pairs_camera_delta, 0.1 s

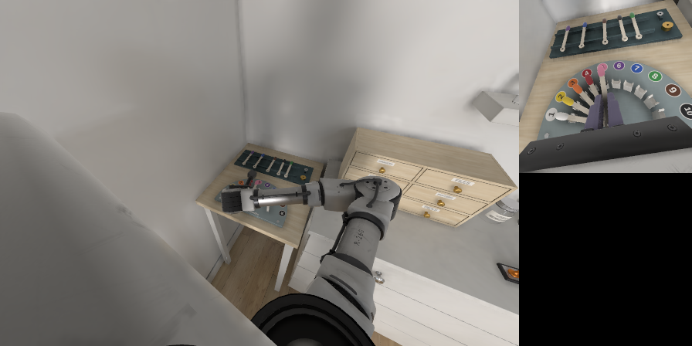R -32 82 722, 20 1 98, 96 20 -20, 9. Camera 1418, 0 -72 -70

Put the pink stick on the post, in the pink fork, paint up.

position x=+0 y=+5 z=+4 rotation rx=+0.0 ry=+0.0 rz=+0.0 grip=-9
